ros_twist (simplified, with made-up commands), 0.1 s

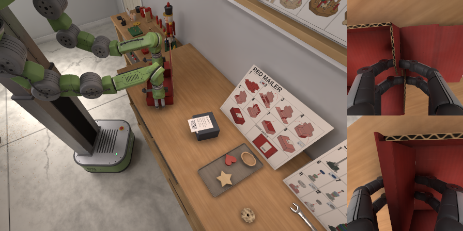R 573 -30 2, 2 -1 -100, -9 100 -1, 30, tips 19 -20 131, 18 26 131, -18 26 131, -18 -19 131. L 557 199 29, 6 -1 -100, 1 100 -1, 0, tips 20 -7 131, 18 -20 139, -18 -7 131, -18 7 130. Base. Camera 699 -710 870, -4 56 -82, 100 3 -4

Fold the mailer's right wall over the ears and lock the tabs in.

right_twist: {linear: {x: 0.000, y: 0.000, z: 0.000}, angular: {x: 0.00, y: 0.00, z: 0.00}}
right_gripper: {position: 0.014}
right_thumb: {thumb_x: 0.000, thumb_y: 0.056, thumb_z: -0.038}
right_index: {index_x: 0.000, index_y: -0.099, index_z: -0.050}
right_middle: {middle_x: 0.000, middle_y: -0.106, middle_z: -0.044}
right_ring: {ring_x: 0.000, ring_y: 0.104, ring_z: -0.065}
left_twist: {linear: {x: 0.000, y: 0.000, z: 0.000}, angular: {x: 0.00, y: 0.00, z: 0.00}}
left_gripper: {position: 0.000}
left_thumb: {thumb_x: 0.000, thumb_y: 0.000, thumb_z: 0.000}
left_index: {index_x: 0.000, index_y: 0.000, index_z: 0.000}
left_middle: {middle_x: 0.000, middle_y: 0.000, middle_z: 0.000}
left_ring: {ring_x: 0.000, ring_y: 0.000, ring_z: 0.000}
cmd_vel: {linear: {x: 0.000, y: 0.000}, angular: {z: 0.00}}
